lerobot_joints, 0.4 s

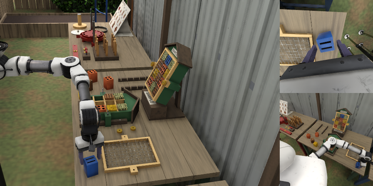R joints 31 94 99 79 84 82 -12, 445 -560 843, 0 1 -100, -99 13 0, 67. Torso joints 618. Base. Camera 37 -1408 1730, 53 68 -51, 81 -58 6
{"j1.pos": 30.7, "j2.pos": 93.7, "j3.pos": 99.2, "j4.pos": 79.5, "j5.pos": 84.3, "j6.pos": 81.9, "j7.pos": -12.0, "grip.pos": 61, "t1.pos": 617.7, "forward.pos": 0.0, "left.pos": 0.0, "turn_left.pos": 0.0}

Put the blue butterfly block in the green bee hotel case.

{"j1.pos": 30.8, "j2.pos": 92.9, "j3.pos": 99.8, "j4.pos": 79.3, "j5.pos": 85.0, "j6.pos": 81.1, "j7.pos": -12.0, "grip.pos": 61, "t1.pos": 617.8, "forward.pos": 0.0, "left.pos": 0.0, "turn_left.pos": 0.0}
